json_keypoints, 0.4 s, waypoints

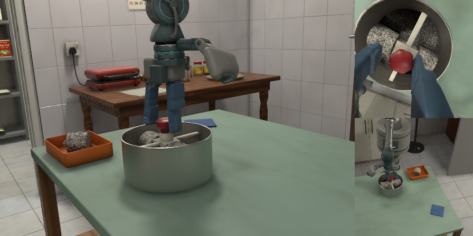R 678 82 896, 0 0 -100, 62 -78 0, 60. Camera 577 -661 1101, 14 96 -24, 99 -16 -5
{"arm": {"points": [677.6, 82.3, 1016.2, 653.1, 113.1, 896.0, 702.7, 50.7, 896.4]}}

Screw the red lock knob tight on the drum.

{"arm": {"points": [678.7, 81.3, 1024.2, 652.2, 114.8, 904.1, 705.3, 47.4, 904.3]}}
